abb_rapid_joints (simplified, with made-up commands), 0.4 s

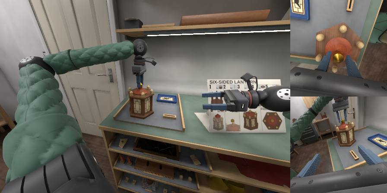R joints 85 34 -73 117 -45 39 -43, 583 148 217, -30 92 -26, 95 31 0, 110. L joints 5 106 16 121 115 -99 -29, 523 511 221, 0 0 -100, -89 -45 0, 42. Torso joints 458. Base. Camera 124 69 419, 64 64 -43, 71 -71 0
T_ROB_R: MoveAbsJ [85.2,34.5,-73.1,116.9,-44.6,38.9,-42.8], v10, fine, tool0;
T_ROB_R: g_MoveTo 109.6;
T_ROB_L: MoveAbsJ [5.2,106.1,16.0,121.1,114.6,-98.8,-28.7], v10, fine, tool0;
T_ROB_L: g_MoveTo 41.8;
Set_torso [457.5];
Set_base [0.0,0.0,0.0];

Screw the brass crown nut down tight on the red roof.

T_ROB_L: MoveAbsJ [8.6,111.3,9.4,121.0,117.3,-94.0,18.2], v80, fine, tool0;
